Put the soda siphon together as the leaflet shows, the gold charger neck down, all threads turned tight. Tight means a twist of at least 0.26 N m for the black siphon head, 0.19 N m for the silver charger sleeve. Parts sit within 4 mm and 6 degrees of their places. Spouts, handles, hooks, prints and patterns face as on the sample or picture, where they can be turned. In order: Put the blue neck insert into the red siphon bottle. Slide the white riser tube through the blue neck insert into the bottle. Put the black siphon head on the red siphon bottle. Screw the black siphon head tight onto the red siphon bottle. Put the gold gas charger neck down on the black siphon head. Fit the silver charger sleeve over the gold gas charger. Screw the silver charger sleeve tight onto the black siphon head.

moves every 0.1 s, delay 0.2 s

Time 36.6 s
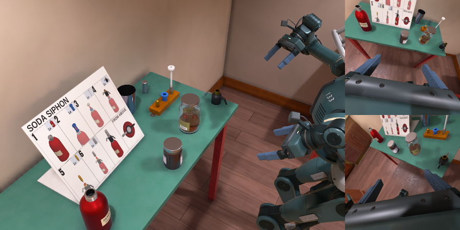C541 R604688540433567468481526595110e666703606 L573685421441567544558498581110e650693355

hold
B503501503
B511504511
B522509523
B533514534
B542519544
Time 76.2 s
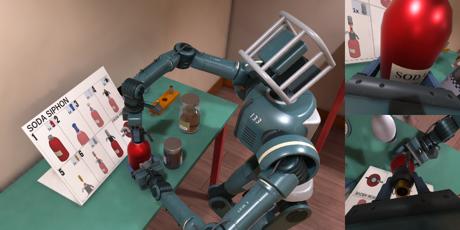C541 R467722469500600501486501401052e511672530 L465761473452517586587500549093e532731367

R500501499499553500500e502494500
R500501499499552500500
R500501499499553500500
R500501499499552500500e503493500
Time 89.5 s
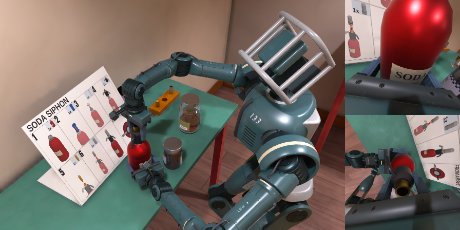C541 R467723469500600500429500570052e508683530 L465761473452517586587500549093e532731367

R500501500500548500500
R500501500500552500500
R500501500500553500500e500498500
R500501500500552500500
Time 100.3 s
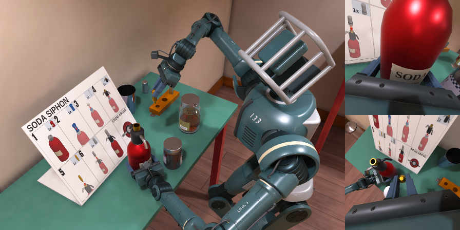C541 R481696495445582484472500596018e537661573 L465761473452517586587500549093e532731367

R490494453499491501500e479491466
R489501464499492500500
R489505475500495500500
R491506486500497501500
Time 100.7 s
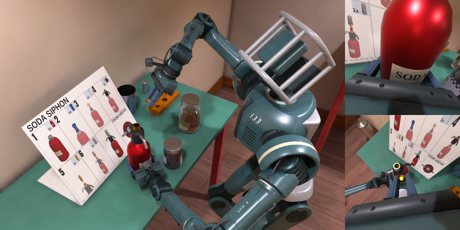C541 R477693476447582478461500592018e528656559 L465761473452517586587500549093e532731367

R494505494
hold
hold
hold
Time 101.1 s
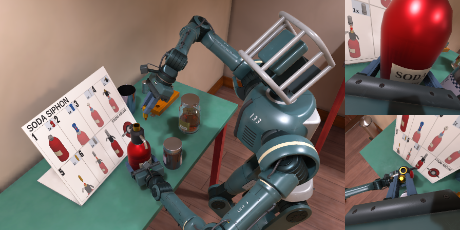C541 R474695472447582477459499591018e526657556 L465761473452517586587500549093e532731367

R498500499
R495500498
R491501496
R488502495
R486503494
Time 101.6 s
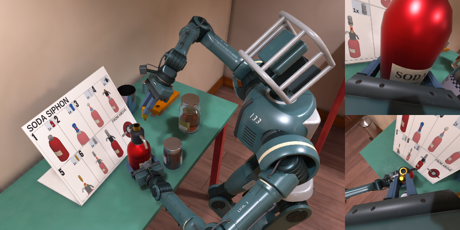C541 R473695471447582477459499591018e525658555 L465761473452517586587500549093e532731367

R486503494
R489504495
R493505497
R497506499
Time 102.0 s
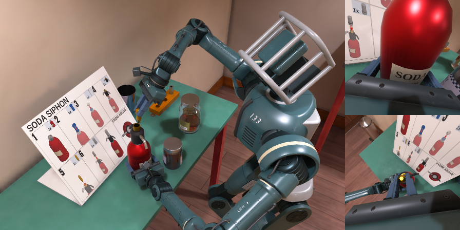C541 R468696469447582477459499591018e523659552 L465761473452517586587500549093e532731367

R499506500
R500506500
R500507500e501499501
R500507500
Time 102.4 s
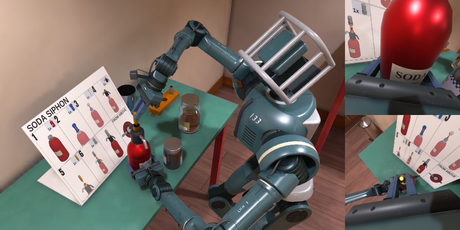C541 R466699468447582477459499591018e521660551 L465761473452517586587500549093e532731367

R500507500
R500506500
R500506500
R500504500
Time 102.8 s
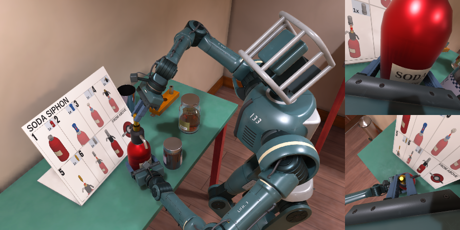C541 R466702468447582477459499591018e521660551 L465761473452517586587500549093e532731367

hold
R500501500
hold
hold
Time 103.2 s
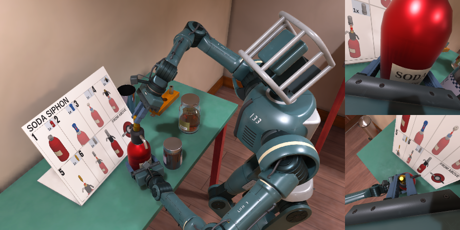C541 R466703468447582477459499591018e521661551 L465761473452517586587500549093e532731367

hold
R500500501500500500510
hold
R500500500
hold
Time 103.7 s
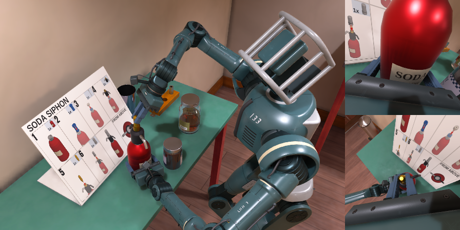C541 R466703468447582477459499591020e521661552 L465761473452517586587500549093e532731367

R501498500500500500513
R502494501
R504486503
R506478505500501500500
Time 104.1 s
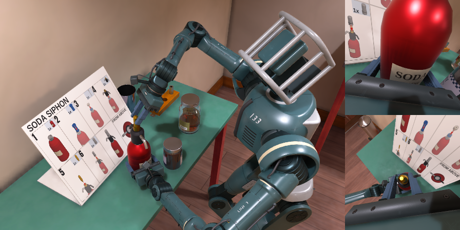C541 R466703468447582477459499591040e521660552 L465761473452517586587500549093e532731367

R507473511500505499515
R508473520501509497500
R506477532501514495500e514487510
R503485544501519494500e515490514
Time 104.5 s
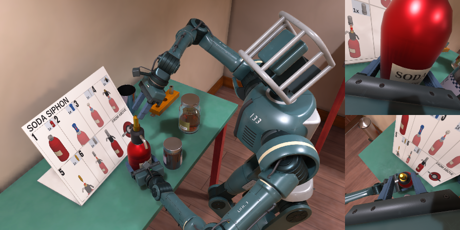C541 R469693472447582479463500593054e525657554 L465761473452517586587500549093e532731367

R500494552501521494500e514496518
R498502555501521494500e513501521
R497508556501520494500e512505522
R496510556501519494500e511509522
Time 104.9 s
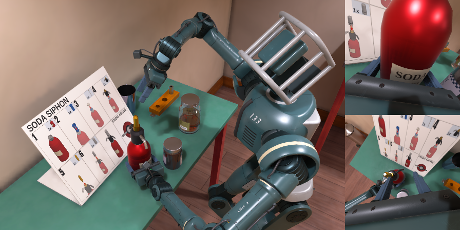C541 R470688491450587494489501599056e531654561 L465761473452517586587500549093e532731367

R495512555500518494500e511511521
R495515554499518494500e511511520
R495517554499518495500
R495518553499517495500
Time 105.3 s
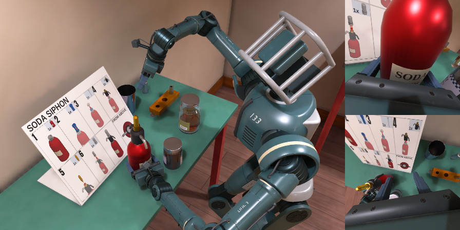C541 R469693514459591507517500599056e536659571 L465761473452517586587500549093e532731367

R494520553499517495500
R494520552499517495500
R495522551498518495500e509512513
R496523551498518495500e508512512
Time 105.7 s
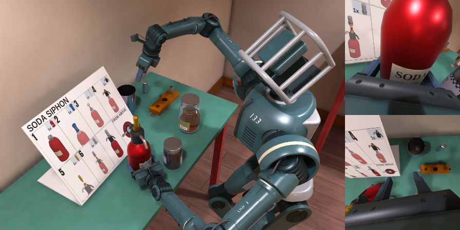C541 R467701537468594514541500591056e540665578 L465761473452517586587500549093e532731367

R496523549497518496500e506512510
R495525549497519496500e504512508
R496526548496519496500e503512507
R496528547496520496500
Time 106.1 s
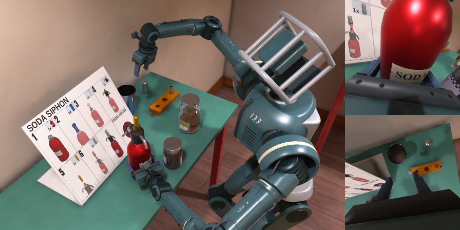C541 R465711559479596517564500577056e543671583 L465761473452517586587500549093e532731367

R497529546495521496500
R497530544495522496500
R498532543495523497500
R498535542494525497500
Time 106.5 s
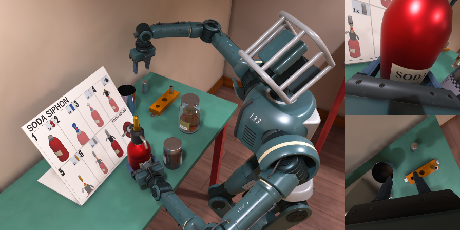C541 R464721576489598516582500558056e542675584 L465761473452517586587500549093e532731367

R499536539493525498500
R500538535493526499500e490515496
R501537527493524499500e491515495
R501533520495519499500e492516495
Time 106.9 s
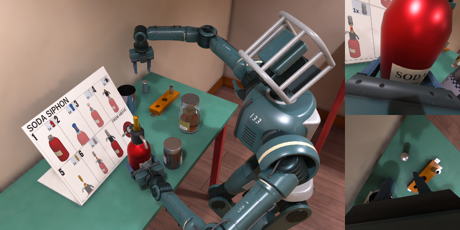C541 R463738596499600507598500521056e538683583 L465761473452517586587500549093e532731367

R501526512497512500500e494514498
R500517505498506500500e498509498
R500509501e498502498
R499503500
